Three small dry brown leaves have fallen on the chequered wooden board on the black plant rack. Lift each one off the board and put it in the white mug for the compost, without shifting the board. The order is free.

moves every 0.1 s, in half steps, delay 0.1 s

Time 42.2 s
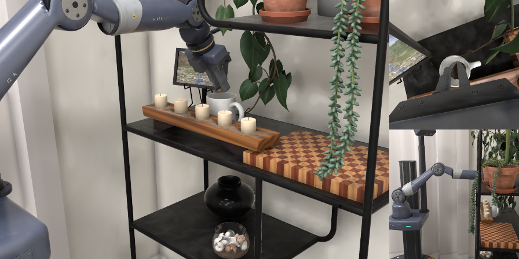C518 R520582582537587531566499425018e439517502

R506544507493500508500
R505546505493500508500
R507544503493500508500
R505532503495500505500
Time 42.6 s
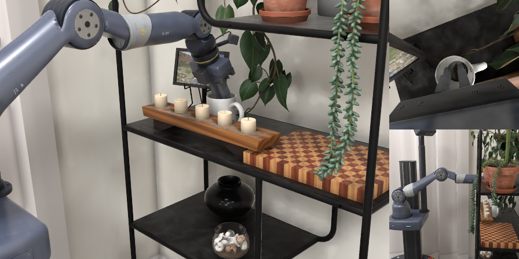C518 R521593583531591526567499425018e444529507

R502520502496500503506
R500508500
hold
hold
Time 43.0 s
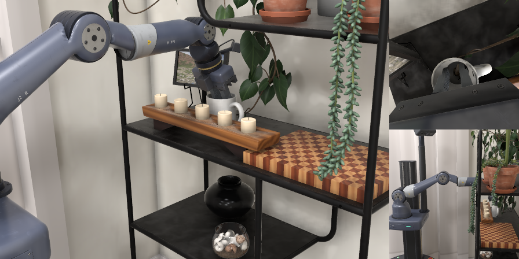C518 R521596584530592525567498425024e445533508

hold
hold
R497482496502500498500
R494462493504500497500
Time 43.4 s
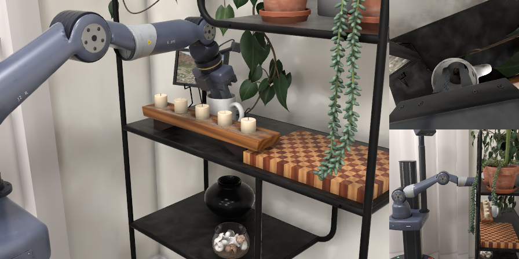C518 R521596584530592525567498425024e445533508

R487446486507500494500
R481442477507500492500
R469436468507500492500
R456442458507500492500
